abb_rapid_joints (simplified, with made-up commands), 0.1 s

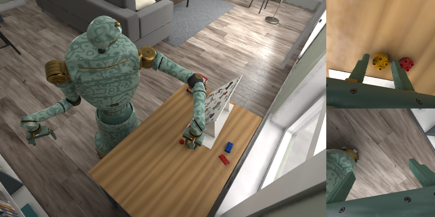R joints -4 -4 58 123 142 139 72, 194 -472 635, 1 0 -100, 5 -100 0, 110. L joints 84 52 -76 82 -135 103 -56, 578 363 767, 0 1 -100, -79 -61 0, 46. Torso joints 200. Base. Camera 996 -23 1741, -58 26 -78, 34 94 6
T_ROB_R: MoveAbsJ [-4.3,-3.8,57.8,123.1,141.9,139.2,72.2], v10, fine, tool0;
T_ROB_R: g_MoveTo 110.0;
T_ROB_L: MoveAbsJ [83.6,52.5,-76.0,81.7,-134.6,103.2,-56.4], v10, fine, tool0;
T_ROB_L: g_MoveTo 45.8;
Set_torso [199.9];
Set_base [0.0,0.0,0.0];

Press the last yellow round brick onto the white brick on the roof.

T_ROB_L: MoveAbsJ [82.6,52.5,-75.6,81.8,-134.5,101.8,-55.8], v50, fine, tool0;
T_ROB_L: g_MoveTo 5.8;
Set_base [0.2,-0.1,0.0];
